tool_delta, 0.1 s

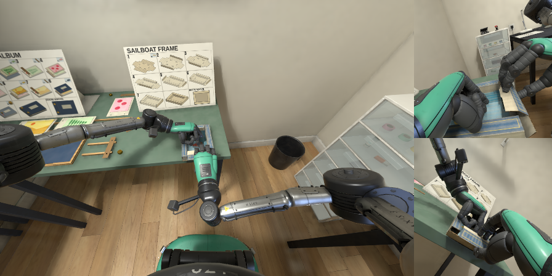R -30 459 290, -9 66 75, -7 -75 65, 23, tips 14 24 126, 21 62 126, 4 62 126, -13 63 121, -27 64 110. L -39 479 355, 46 84 -28, -87 36 -34, 0, tips 21 -44 80, 17 -49 125, 6 -44 74, -10 -40 66, -22 -39 60. Base. Head 1 41. Camera 491, 0 77 64, 100 0 0

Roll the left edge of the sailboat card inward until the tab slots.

R499507506508501501487t501511498i500500500m500500499r500500500l500500500 L497509519497501499500t500500500i500500499m500500500r500500500l500500499 B500500500 E500500
